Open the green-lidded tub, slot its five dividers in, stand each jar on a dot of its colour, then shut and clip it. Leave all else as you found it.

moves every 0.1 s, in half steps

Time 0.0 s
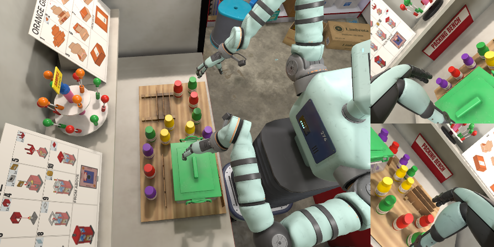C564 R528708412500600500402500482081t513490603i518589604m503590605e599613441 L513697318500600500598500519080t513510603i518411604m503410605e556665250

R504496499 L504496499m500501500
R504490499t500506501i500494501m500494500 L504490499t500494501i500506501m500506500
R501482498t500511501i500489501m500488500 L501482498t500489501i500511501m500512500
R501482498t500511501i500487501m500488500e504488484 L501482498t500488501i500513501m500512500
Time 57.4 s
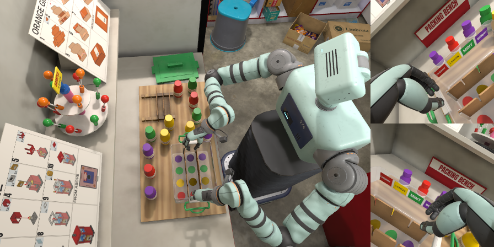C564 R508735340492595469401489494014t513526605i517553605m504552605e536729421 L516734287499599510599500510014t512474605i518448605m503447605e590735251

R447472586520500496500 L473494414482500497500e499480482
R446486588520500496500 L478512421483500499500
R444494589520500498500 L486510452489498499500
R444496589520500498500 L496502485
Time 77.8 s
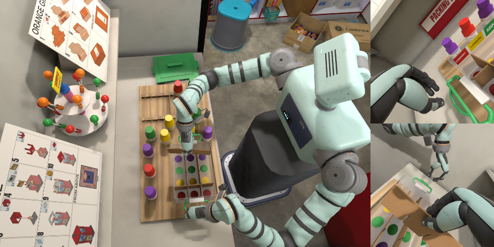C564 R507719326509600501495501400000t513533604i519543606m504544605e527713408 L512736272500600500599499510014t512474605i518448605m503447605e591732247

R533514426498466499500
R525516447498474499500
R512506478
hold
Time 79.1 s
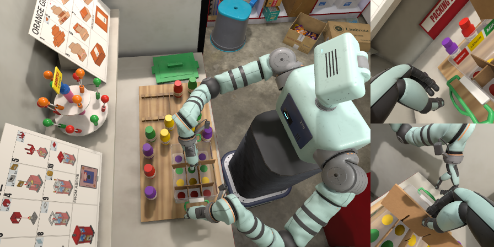C564 R510722317509600501510500400000t513533604i519543606m504544605e529713398 L512736272500600501599500510014t512474605i518448605m503447605e591732247

R503500503493504498500
R503506503486506494500
R501516504488504495500
R501520502
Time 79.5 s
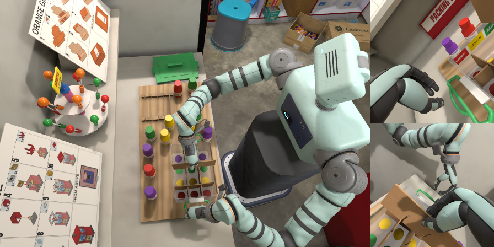C564 R511724317512599493507493400000t513533604i519543606m504544605e530718400 L512736272500600501599500510014t512474605i518448605m503447605e591732247

R499516502501500502500
R498510501500500506500
R502512501498500509500
R509516504499500513500
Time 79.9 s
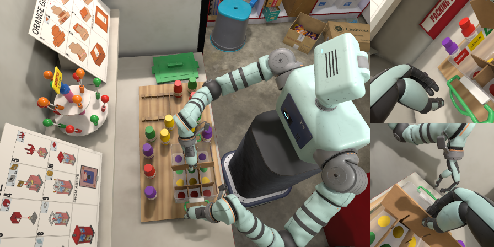C564 R510728317509599493507492401000t513533604i519543606m504544605e532721400 L512736272500600501599500510014t512474605i518448605m503447605e591732247

R509522504499500511500
R507528504
R505532503501500502500e516526498
R502532501
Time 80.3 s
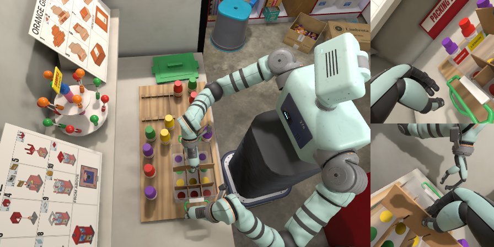C564 R511735317503600493507492401000t513533604i519543606m504544605e535726401 L512736272500600501599500510014t512474605i518448605m503447605e591732247

R502518501
Rt502513495i498491496m500496498
hold
hold
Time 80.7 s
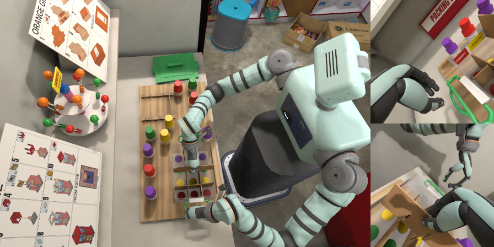C564 R511738317503600493507493401000t513533604i518543606m503544605e536728401 L512736272500600501599500510014t512474605i518448605m503447605e591732247

R500500500498500501500
R499502498
R502506499
R502510501
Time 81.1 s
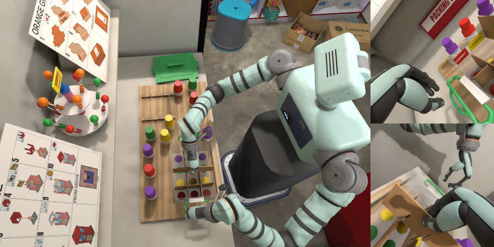C564 R511739317503600492507492401000t513533604i518543606m503544605e536728401 L512736272500600501599500510014t512474605i518448605m503447605e591732247

R503512503
R503512503
R502506501
hold
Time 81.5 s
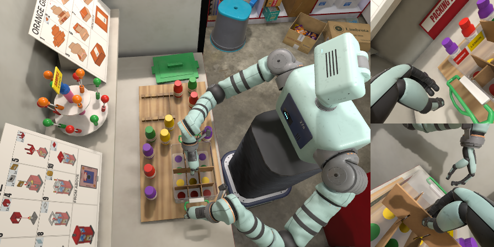C564 R511742317503600492507492401000t513533604i518543606m503544605e537730401 L512736272500600501599500510014t512474605i518448605m503447605e591732247

hold
R501522502501498502500
R501548502
R502556501498498501500
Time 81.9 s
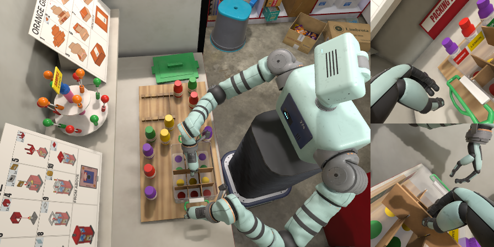C564 R511747317503600493508492401000t513533604i518543606m503544605e539733401 L512736272500600501599500510014t512474605i518448605m503447605e591732247

R502550501498496501500
R503538503
R503526503
R502512501
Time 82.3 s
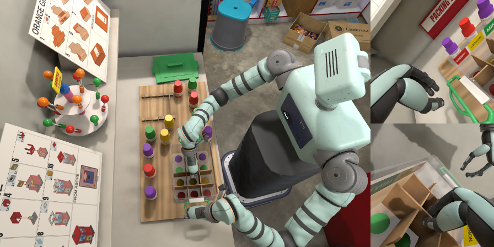C564 R511757317503600492510492401000t513533604i518543606m503544605e543737402 L512736272500600501599500510014t512474605i518448605m503447605e591732247

hold
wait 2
Rt501506498i500496498m500498499
Rt500499500i500499500m500499500
Ri500501500m500501500
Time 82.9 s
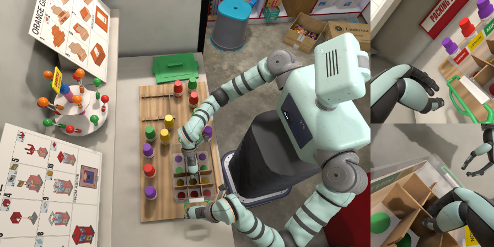C564 R511757317503600492510492401000t513532604i518544606m503544605e543737402 L512736272500600501599500510014t512474605i518448605m503447605e591732247

Rt500499500i500502500m500502500
R501498502t500498500i500502500m500503500
R501490502500502500500t500498500i500503500m500503500
R500452506500512500500t500494500i500507500m500507500e490490501
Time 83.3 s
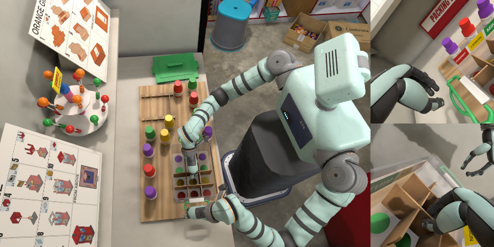C564 R511756317503600492508492401005t513529605i518547606m503548605e543737402 L512736272500600501599499510014t512474605i518448605m503447605e591732247

R499416513502524499500t500496500e479476508
R495406526502530499500e472468518
R490410538502532499500
R487426549502534499500
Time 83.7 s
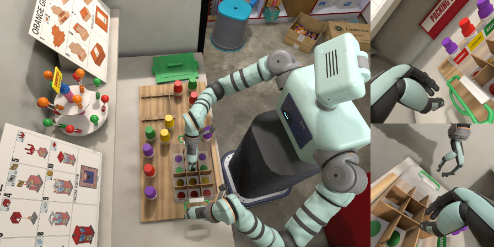C564 R509736323501600493485493401014t513526604i518553606m503553605e537731406 L512736272500600501599500510014t512474605i518448605m503447605e591732247

R482440561501534498500
R479454573501534498500
R477468581502536499500e496486559
R475480588502534499500e505494563
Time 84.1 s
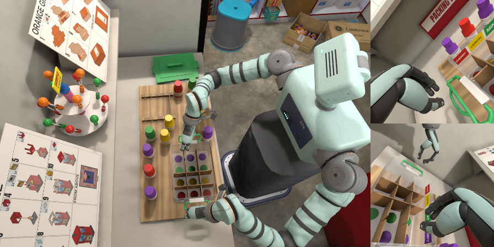C564 R505728337500600494461494408014t513526604i518553606m503553605e534726419 L512736272500600501599500510014t512474605i518448605m503447605e591732247

R472490593501534498500e511496568
R471496596503534497500e513496569
R472498597504534499500e517494566
R472498597504534499500e521494565
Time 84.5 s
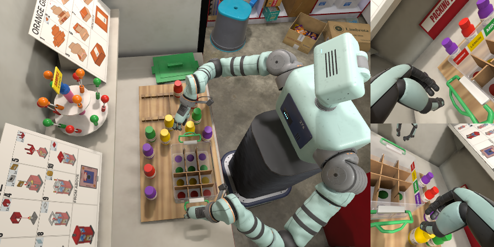C564 R497727361500600495436496423014t513526604i518553606m503553605e538725435 L512736272500600501599500510014t512474605i518448605m503447605e591732247

R471496596504534499500e523492560
R471496596502532499500
R471498596502534499500
R472504593504534499500
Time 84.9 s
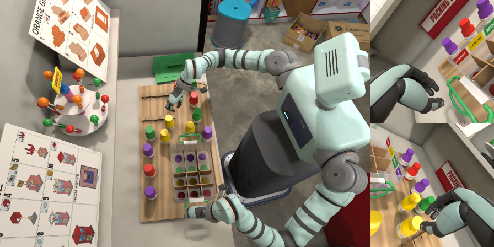C564 R490727383500600497418498443014t513526604i518553606m503553605e544723449 L512736273500600501599500510014t512474605i518448605m503447605e591732247

R474508591504534499500e527498538
R476518584504536499500e529508529
R478530575504536499500e528512525
R481546566502534499500e530522517
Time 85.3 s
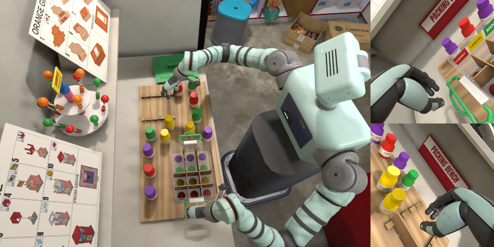C564 R485732399500600498407499463014t513526604i518553606m503553605e551723457 L512736273500600500599500510014t512474605i518448605m503447605e591732247

R484560554502534501500
R490576536504534501500
R496582522504530499500
R500552508502516499500
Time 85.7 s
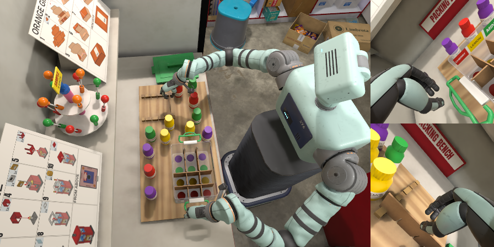C564 R482749409501600500401501488014t513526604i518553606m503553605e557731457 L512736273500600500599500510014t512474605i518448605m503447605e591732247

R502514499
hold
hold
R502498499
R502502499
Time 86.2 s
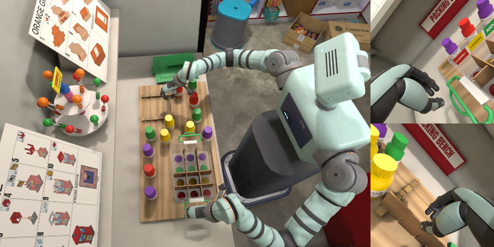C564 R482751409500600500401500489014t513526604i518553606m503553605e558732457 L512736273500600500599500510014t512474605i518448605m503447605e591732247

R504518499
R504534499
R502530499
R502518499499502502500
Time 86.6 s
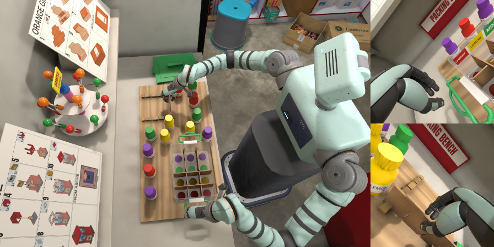C564 R482757409500600500401501489014t513526604i518553606m503553605e560735457 L512736273500600500599500510014t512474605i518448605m503447605e591732247

hold
R502498499500500500500
R502496499
hold
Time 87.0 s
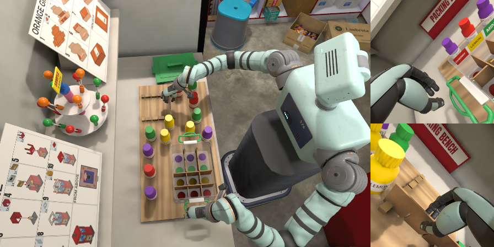C564 R482758409500600500401500490014t513526604i518553606m503553605e561735456 L512736273500600500599500510014t512474605i518448605m503447605e591732247

hold
hold
hold
R504496499
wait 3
Rt500505500i500494500m500494500
hold
